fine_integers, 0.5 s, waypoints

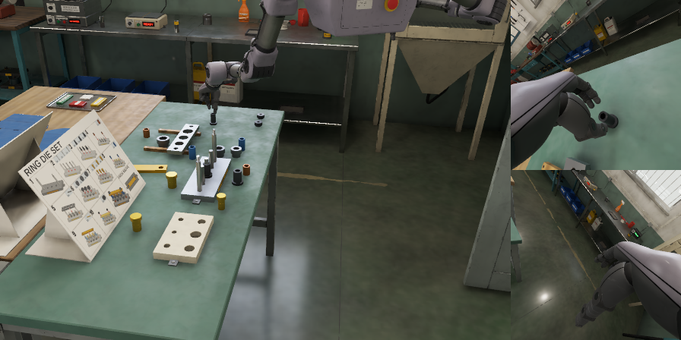R 449 -425 376, 0 0 -100, 100 0 0, 96, tips 15 -12 123, 26 105 124, 5 106 125, -16 106 122, -40 102 103. L 607 282 74, 0 0 -100, -100 0 0, 39, tips 15 -20 124, 23 -74 125, 5 -74 125, -11 -40 66, -27 -38 59. Base. Camera -1314 820 869, 82 -31 -48, -35 -94 2
44920,-42486,37649,-22210,-22219,7,9600,1502,-1204,12307,2592,10543,12444,500,10634,12532,-1610,10619,12174,-3972,10202,10318,60670,28248,7391,-22215,22189,-3,3925,1460,-1958,12399,2292,-7402,12517,500,-7365,12519,-1133,-4031,6560,-2707,-3773,5943,0,0,0

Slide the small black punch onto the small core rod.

44924,-42486,37648,-22209,-22218,6,9600,1499,-1201,12307,2592,10539,12445,500,10631,12533,-1610,10615,12175,-3972,10200,10320,60692,28340,4551,-22215,22184,-7,2369,1534,-2688,12401,2254,-6597,12516,500,-6360,12521,-1142,-4029,6569,-2735,-3756,5890,-10,2,1
